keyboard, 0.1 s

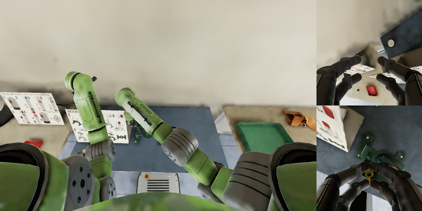R -147 624 312, 0 100 0, 88 0 48, 0, tips 18 -8 146, 18 6 146, -18 8 146, -18 -7 146. L -462 479 445, -55 71 45, 60 71 -38, 28, tips 18 22 147, 18 -22 147, -18 -22 147, -18 22 147. Base. Head 0 54. Camera 888, 0 81 58, 100 0 0

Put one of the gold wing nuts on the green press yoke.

R> z3 thumb 0 -2 -1 index 0 2 0 middle 0 1 -1 ring 0 -1 0 L> x1
